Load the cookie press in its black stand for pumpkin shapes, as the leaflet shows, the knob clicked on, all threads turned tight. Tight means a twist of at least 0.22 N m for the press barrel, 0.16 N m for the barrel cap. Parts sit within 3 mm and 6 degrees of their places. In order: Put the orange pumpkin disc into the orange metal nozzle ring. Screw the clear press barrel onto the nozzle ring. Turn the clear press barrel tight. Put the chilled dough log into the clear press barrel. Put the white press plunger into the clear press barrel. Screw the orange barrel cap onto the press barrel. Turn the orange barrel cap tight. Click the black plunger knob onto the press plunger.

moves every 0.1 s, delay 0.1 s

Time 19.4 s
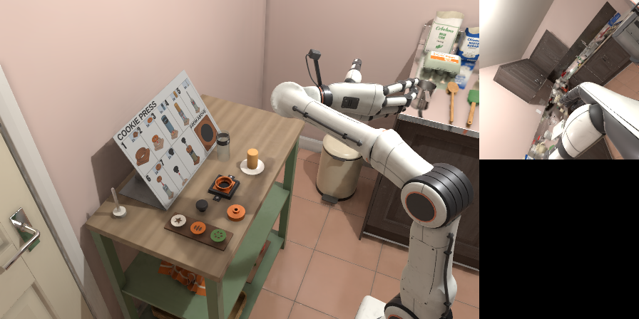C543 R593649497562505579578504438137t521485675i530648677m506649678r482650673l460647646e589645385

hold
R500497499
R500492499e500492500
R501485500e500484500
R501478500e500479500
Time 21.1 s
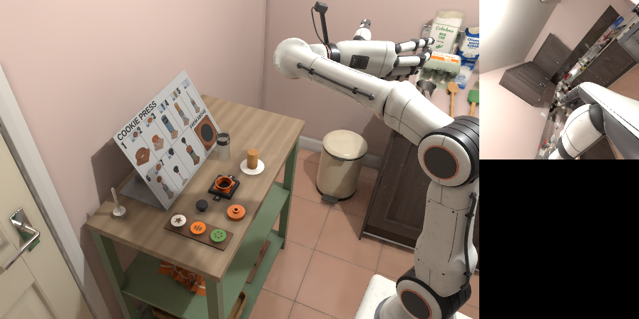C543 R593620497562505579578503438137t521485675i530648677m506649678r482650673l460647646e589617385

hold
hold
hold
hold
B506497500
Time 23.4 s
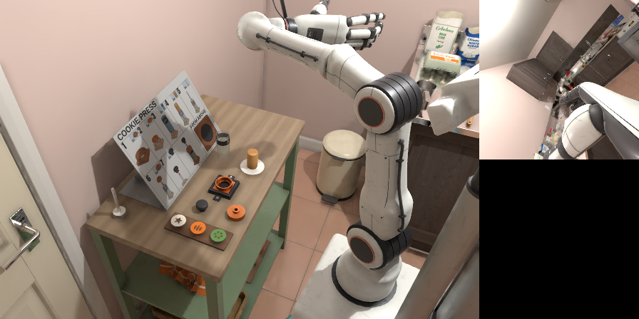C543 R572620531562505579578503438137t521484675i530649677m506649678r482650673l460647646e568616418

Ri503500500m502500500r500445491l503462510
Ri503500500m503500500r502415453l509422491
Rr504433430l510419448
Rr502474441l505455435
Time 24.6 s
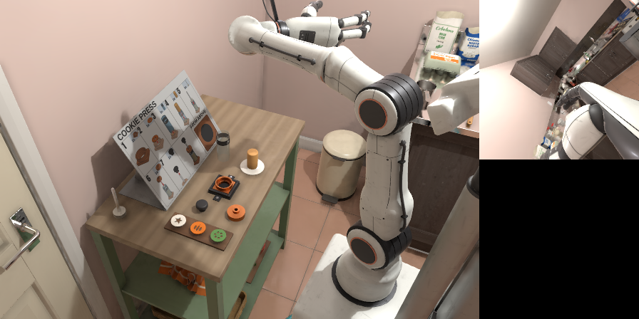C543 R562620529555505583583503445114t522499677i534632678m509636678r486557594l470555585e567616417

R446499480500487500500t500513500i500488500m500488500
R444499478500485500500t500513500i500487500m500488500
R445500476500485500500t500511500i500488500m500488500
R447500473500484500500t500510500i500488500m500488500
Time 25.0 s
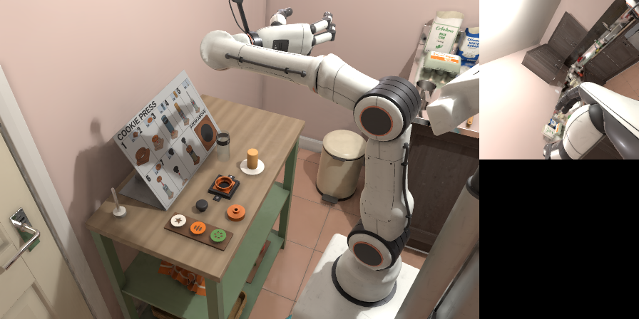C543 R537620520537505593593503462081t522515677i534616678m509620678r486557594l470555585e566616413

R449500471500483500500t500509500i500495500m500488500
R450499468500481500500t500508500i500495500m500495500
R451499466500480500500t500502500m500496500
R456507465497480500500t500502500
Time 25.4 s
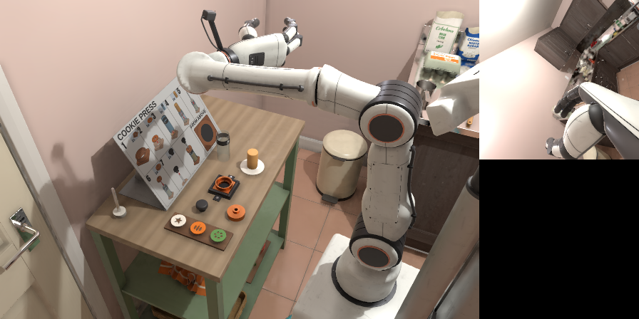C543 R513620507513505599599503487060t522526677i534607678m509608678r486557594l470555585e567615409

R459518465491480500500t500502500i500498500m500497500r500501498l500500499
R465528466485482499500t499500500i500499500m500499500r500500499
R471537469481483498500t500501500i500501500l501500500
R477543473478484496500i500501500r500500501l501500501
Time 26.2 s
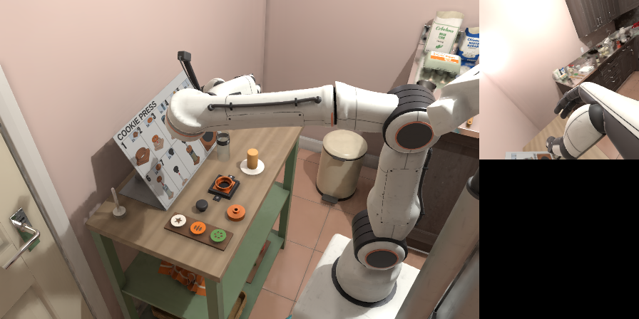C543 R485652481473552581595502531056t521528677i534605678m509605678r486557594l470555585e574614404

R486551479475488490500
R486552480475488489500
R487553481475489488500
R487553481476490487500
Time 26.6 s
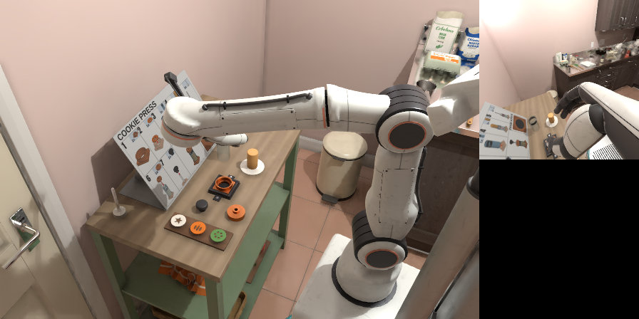C543 R478677470473581553589501545056t521528677i534605678m509605678r486557594l470555585e571615404

R487554480477489487500
R487553480478489487500
R488551480479490486500
R489545481482491487500
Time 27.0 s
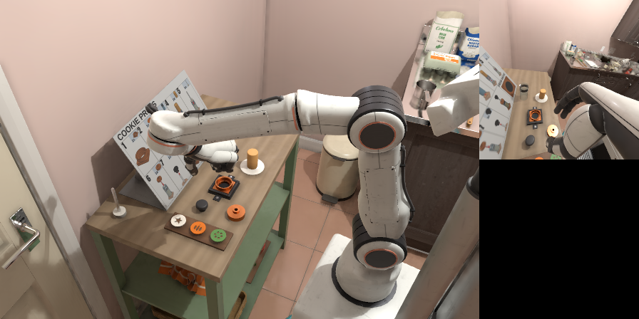C543 R473701459486597520582499558056t521528677i534605678m509605678r486557594l470555585e559617406

R490537482486492490500
R493525484490493494500
R495514487494495497500
R498505492497497499500
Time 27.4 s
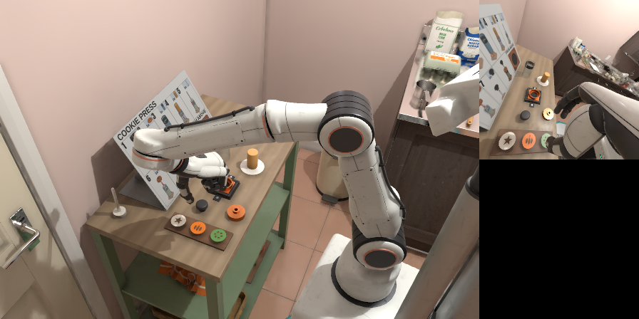C543 R469715450500600502575499566056t521528677i534605678m509605678r486557594l470555585e546621408

R500501497
hold
hold
R501499500
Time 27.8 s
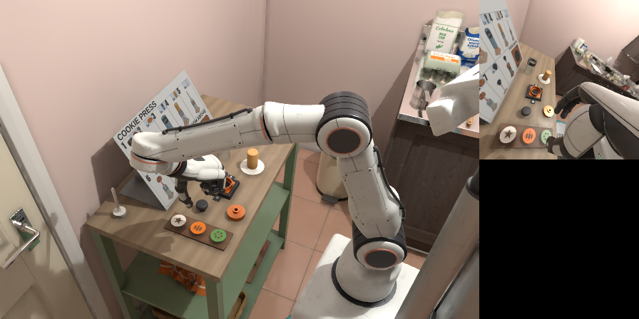C543 R468716449500600500574500568056t521528677i534605678m509605678r486557594l470555585e545621408

hold
R502499500
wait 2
R500503501500499500500
R499510503500498499500
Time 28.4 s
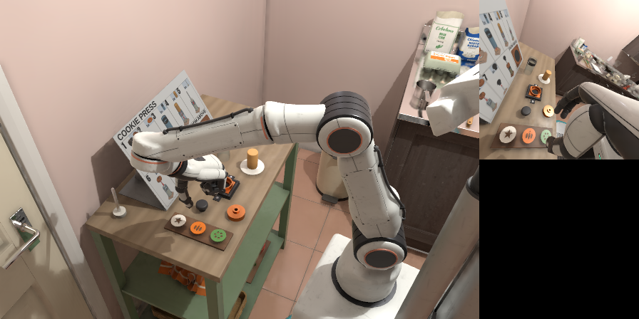C543 R469716449500600500574500568056t521528677i534605678m509605678r486557594l470555585e546621408

R498523504501498499500
R497533505501498500500
R496538505500497500500
R497540505500497500500
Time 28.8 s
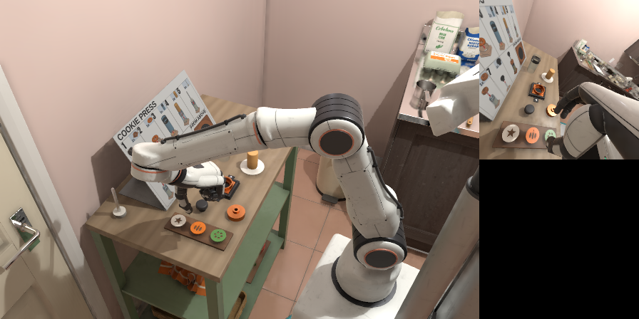C543 R467726450501600501572499570056t521528677i534605678m509605678r486557594l470555585e541623408

R498535505501498500500
R499528504
R499519502500499500500
R500512501
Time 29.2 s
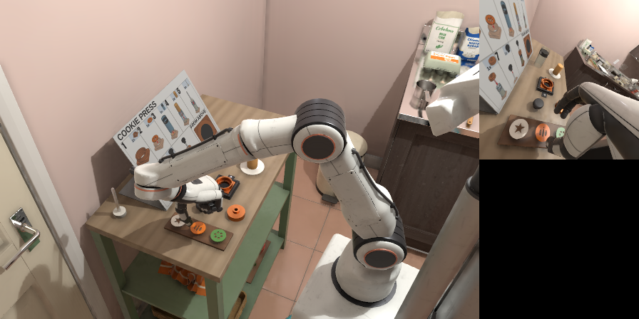C543 R466741452502600501569498572056t521528677i534605678m509605678r486557594l470555585e534627410

R501505501500499501500
hold
hold
hold
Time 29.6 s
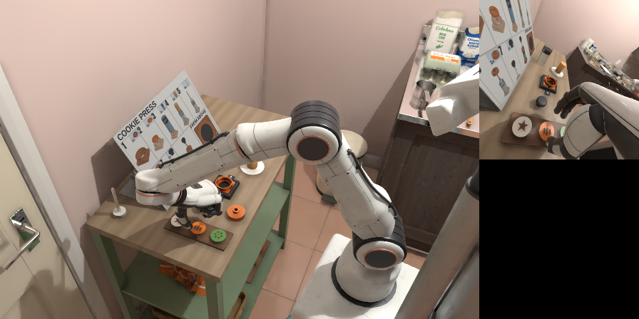C543 R465745452502600501568498573056t521528677i534605678m509605678r486557594l470555585e533628410

R501507500
R500516500
R500522500
R501522500t500503500i500497500m500497500
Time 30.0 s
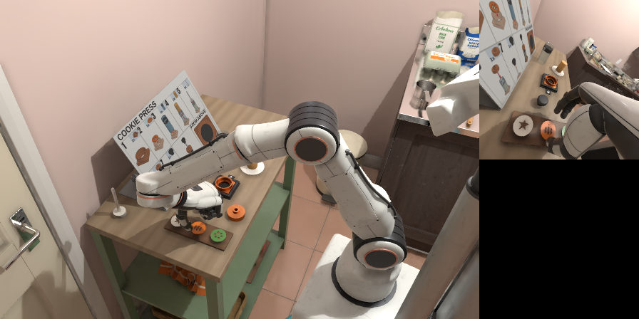C543 R465747452502600501569498573056t521528677i534605678m509605678r486557594l470555585e531629410

R501517500t500508500i500491500m500492500
R501511500t500502500i500499500m500499500
Rt500506499i500498499m500498499r500501497l500501498
R503504501t501506499i500497499m500497499r500500496l501500496
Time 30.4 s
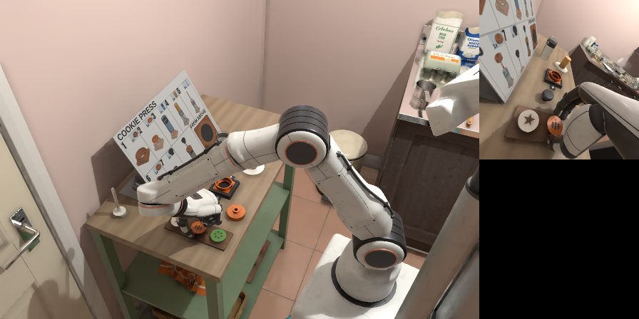C543 R465756452502600501568498573046t521533677i534600678m509600678r486557594l470555585e528631411

Rr500500496l501501496
Rr500500496l501501496
R503503501501500499500i500499500r500500496l501501496
Rr500501496l500501497
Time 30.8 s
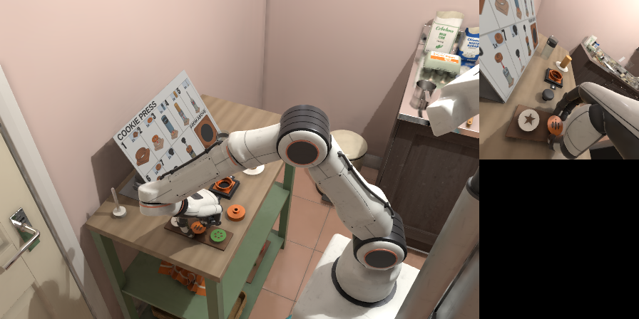C543 R465756452501600500568499573043t521534676i534598677m509597677r486557589l470557580e528631411

R502502501t501506499r500501496l500501497
R502496501501499499500r500501496l500501497
R504488504501497499500r500501497
R507479514501490499500i499497500m500499500r499502498
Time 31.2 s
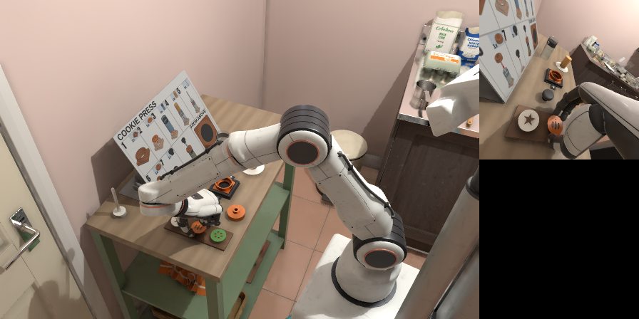C543 R465756452501600501568499573042t521535676i534598678m509597677r486558584l469558576e528631411

R512474527500482500500
R517474538500478500500
R520476543500477500500i500496499m500498500r500501499
R520478546501476500500
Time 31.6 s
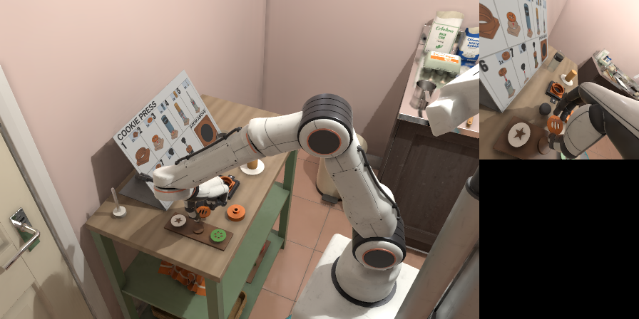C543 R469746463501600501549499587041t521536676i533599678m509597677r485559582l469558575e540624412

R521479548501476500500
R521481547501477500500
R521484546502477500500
R519489541502478500500
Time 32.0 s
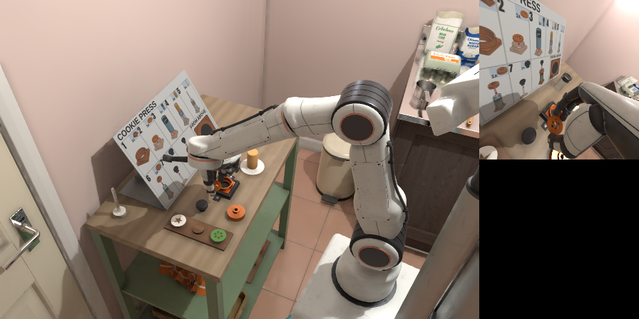C543 R477738483501600500515500599041t521536676i534598678m509596678r486560582l469558574e557618413

R515495533501481500500
R510500521501486501500
R506504510502491501500
R503503504
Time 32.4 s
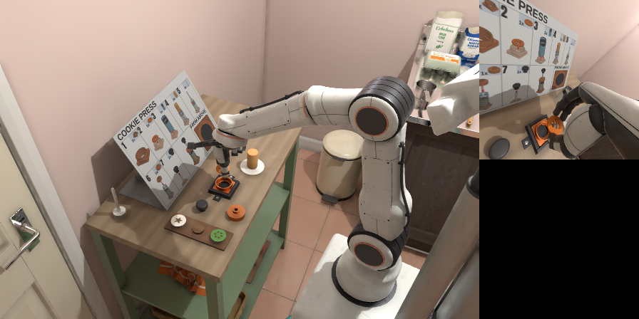C543 R483735497501600500486500599041t521536676i534598678m509596678r486560582l469558574e564616414

hold
hold
hold
R500508499501500500500
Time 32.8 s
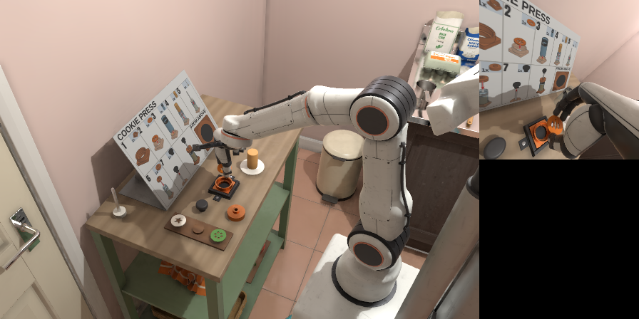C543 R484736499501600502482498598041t521536676i534598678m509596678r486560582l469558574e564616414

R499516499502500500500
R499522499502500501500
R500523500502500501500
R501522500
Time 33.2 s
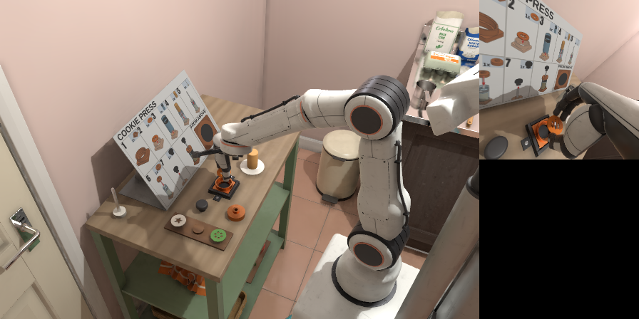C543 R483742499500600504482496598041t521535676i534598678m509596678r486560582l469558574e561617416

R500517499501500500500
R500511499
R501507500t500503500i500497500
R501504500t500501500i500499500m500499500
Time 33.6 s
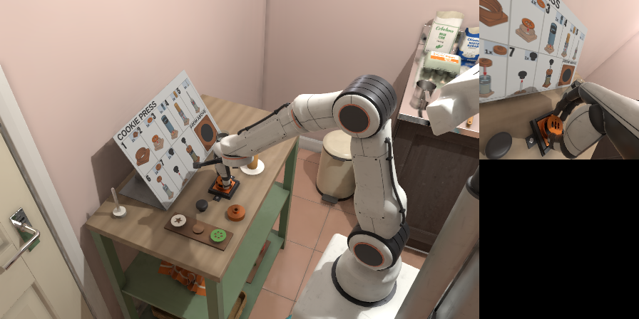C543 R483750498500600505482495598041t521535676i534598678m509596678r486560582l469558574e557619419

Rt500499500i500501500m500501500
R501501500500501500500i500502500m500502501
Rt500498500i500502500m500503501
Rt500497500i500503500m500504500
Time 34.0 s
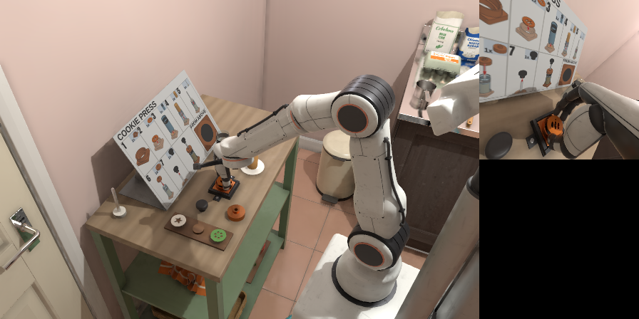C543 R483751499500600505483495598043t521534676i534599678m509596677r486560582l469558574e556619419

Rt500494500i500504500m500507500r500499502l500499502
Rt500493501i500504500r500500504l500500504
Rt501493501r500499505l500499505
R501498499t501497500m500502500r500500505l500500504
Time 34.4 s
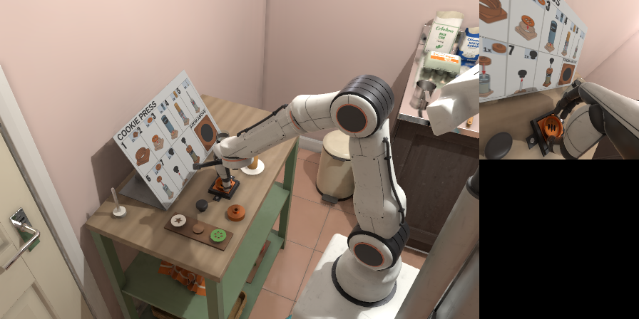C543 R483751499500600505483495598052t521530676i534603678m509603678r486559583l469558576e556619419

R501490499500499500500t501500500r500501504
R501482501500497500500t500502500r500500503l501500502
R501474507500491500500r500500503l501500502
R501471513499484500500r500499502
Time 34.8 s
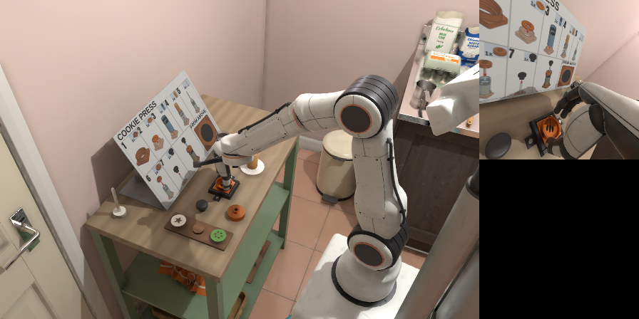C543 R483748499500600505481495598058t522527677i534605678m509606678r486560590l469557581e559618418

R501472515499483500500r500499502l500499502
R501480514499486500500
R500487512499488500500r500499502
R500490512500489500500l501499501
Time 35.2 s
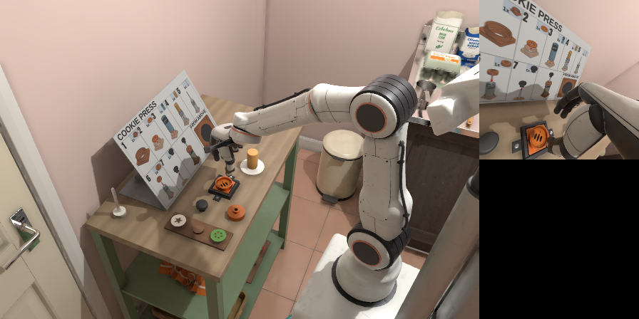C543 R483737504500600504459496591057t522528677i534605678m509606678r486558592l469556583e565616416

R501489512500489500500r500499501
R501489512500489500500
R501490512500489500500
R501492512499489500500
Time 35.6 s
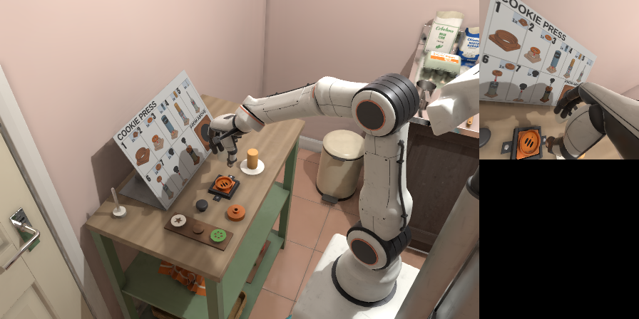C543 R483733510500600504445497583057t522528677i534605678m509606678r486557594l470555584e566616417

R500493512499490501500
R500493512500490501500
R500493512500489500500
R500493513500488500500
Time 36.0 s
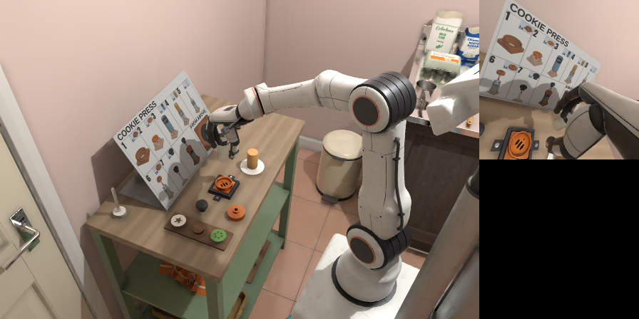C543 R483730515499600503432497573057t522528677i534605678m509606678r486557594l470555584e566617420

R500492516499486500500
R500491519499484500500
R499491521500482500500
R499493524500479500500
